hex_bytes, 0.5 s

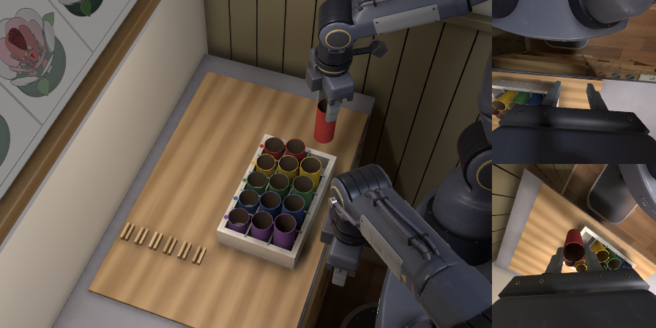R 148 992 837, 0 100 1, 31 1 -95, 39. L 153 992 491, 0 100 0, -34 0 -94, 50. Base. Camera 1183, -1 82 58, 100 1 0

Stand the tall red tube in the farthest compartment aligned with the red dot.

6AA9BA8AB8007FF670B1D8008008008008008008BB800800800
